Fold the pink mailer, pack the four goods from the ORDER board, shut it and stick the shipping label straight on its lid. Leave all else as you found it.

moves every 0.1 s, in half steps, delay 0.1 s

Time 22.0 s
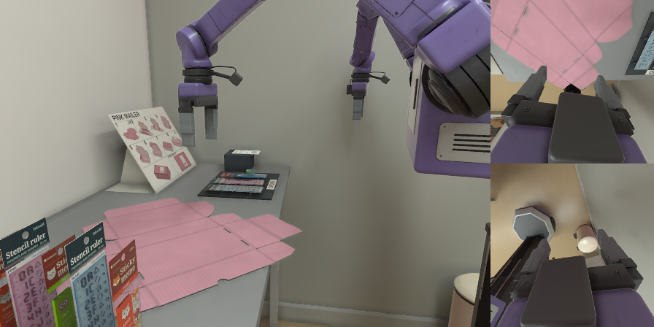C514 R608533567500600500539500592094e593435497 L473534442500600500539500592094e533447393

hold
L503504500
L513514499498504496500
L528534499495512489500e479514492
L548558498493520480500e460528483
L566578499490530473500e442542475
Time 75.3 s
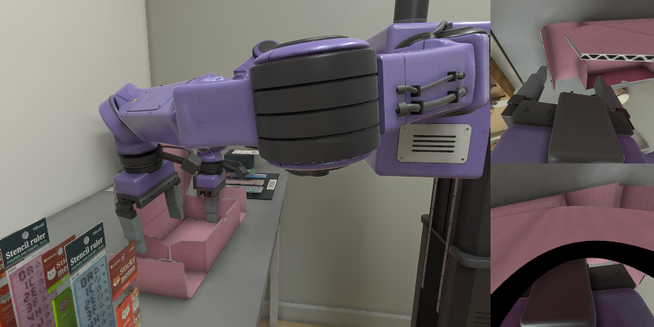C514 R477590459500600500524500597006e517483511 L459566388507598521540478589094e510505315

hold
L494502501
hold
hold
hold
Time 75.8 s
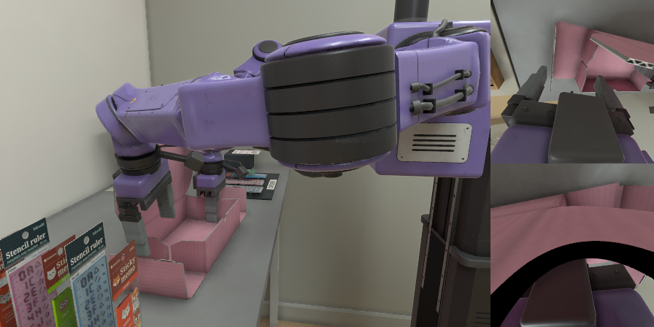C514 R477590459500600500524500597006e517483511 L458565387505597524523476594094e512505313

hold
L492506501
L490506503
hold
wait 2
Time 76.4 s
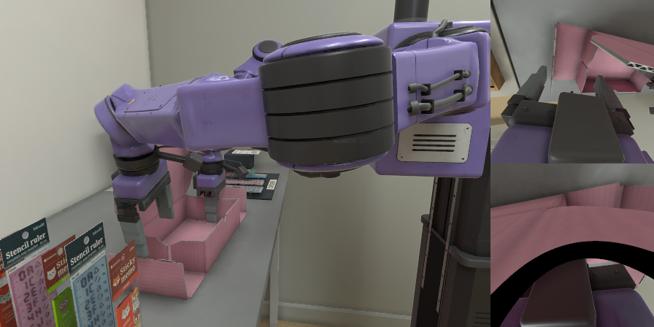C514 R477590459500600500524500597006e517483511 L458566387505597524524476594094e511505314

L489538502502502497500
L486568505504504495500
L491570518501504496500
L500548534496502499500
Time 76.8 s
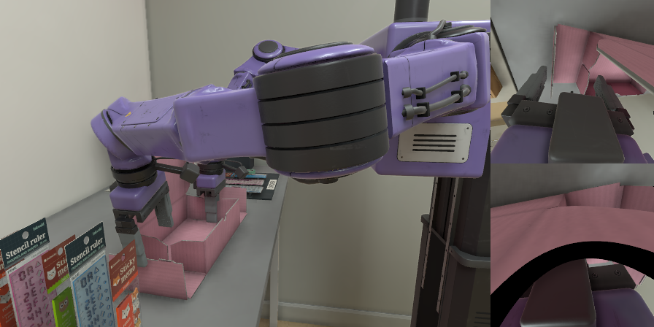C514 R477590459500600500524500597006e517483511 L457574388507597525525474593094e510508315

L502538534485500504500e478512531
L500546520472500507500e478514533
L496566502468500509500
L493576492474500508500
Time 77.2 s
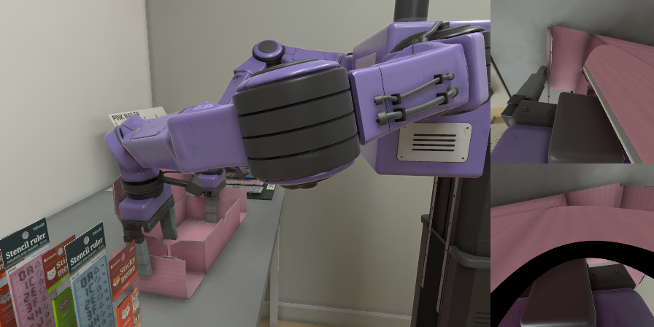C514 R477590459499600500524500597006e516483511 L457581392504599512526487596094e506510321

L493568490484500505500
L495550494
L496526502
L497510510497500500500
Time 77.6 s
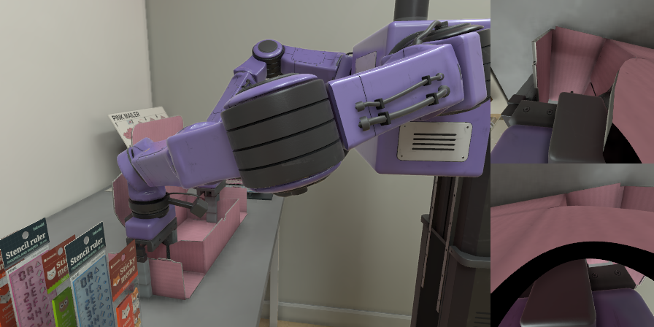C514 R477590458500600500524500597006e516483511 L457590390502600505526495596094e505512324

L497498510494500501500
L497488510492500501500
L497466510492500501500e492488507
L500448517
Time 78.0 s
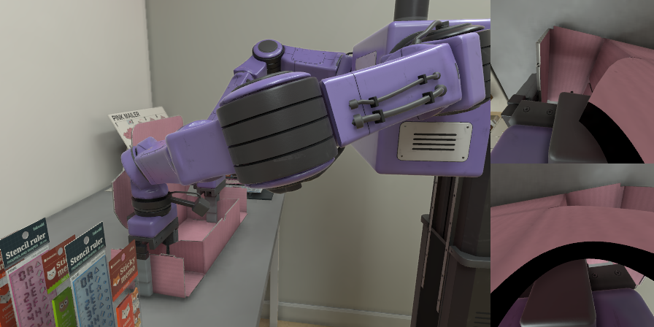C514 R477590459500600500524500597006e517483511 L457588391500600500526500597094e503511325

L503436530
L506434539
L508442546
L508456546
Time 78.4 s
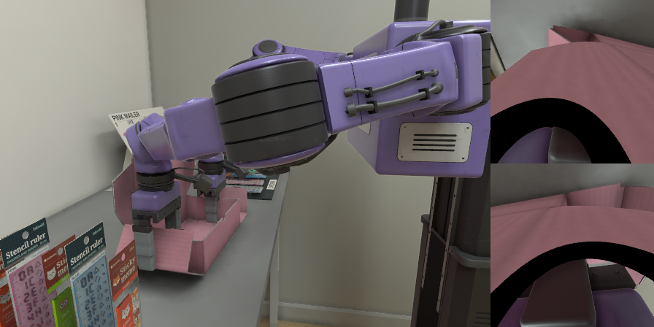C514 R477590459499600500524500597006e517483511 L459578395500600499525501597094e502508326

L506472536e490494517
L500490517
L487508471
L475526429
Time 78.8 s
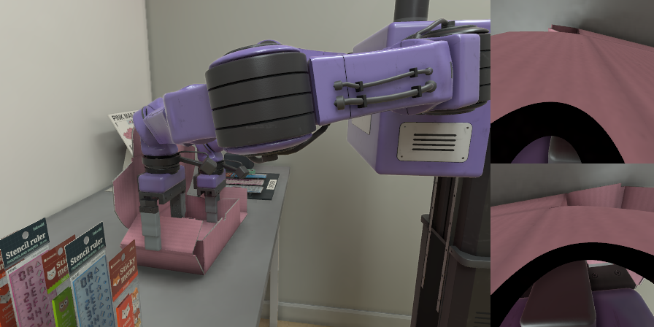C514 R477590459500600500524500597006e517483511 L460573400500600500526500597094e500505329

L472560423504500498500e529524457
L479590447507500498500e525542473
L490590483508500496500
L495560506508500499500
